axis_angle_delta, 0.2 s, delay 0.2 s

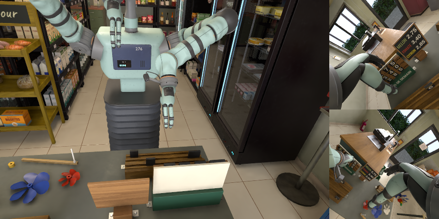R 404 -40 540, 0 0 -100, 100 0 0, 81, tips 13 -10 103, 18 89 104, 3 90 105. L 500 115 295, 11 0 -99, -99 0 -11, 69, tips 12 2 104, 18 -80 105, 3 -80 105. Base. Camera 1074 8 701, -83 14 -53, 14 99 5

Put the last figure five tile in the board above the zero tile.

done
